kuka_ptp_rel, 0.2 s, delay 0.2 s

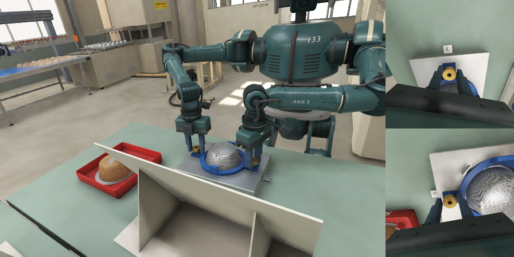R joints 100 47 -111 96 -84 75 -140, 485 -241 59, 0 1 -100, -12 99 1, 37. L joints 78 5 -80 75 76 -94 140, 485 -36 58, 0 -1 -100, 95 -31 1, 32. Torso joints 394. Base. Camera 1037 129 478, -74 -50 -45, -51 85 -11

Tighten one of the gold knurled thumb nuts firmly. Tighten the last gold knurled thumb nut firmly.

R: PTP_REL {A1 0.01, A2 -0.01, A3 0.03, A4 0.12, A5 -0.03, A6 -0.04, A7 2.50}
R: GRIP(0.3)
L: PTP_REL {A1 -0.04, A2 0.25, A3 0.03, A4 0.26, A5 -0.01, A6 0.36, A7 -1.95}
L: GRIP(0.2)
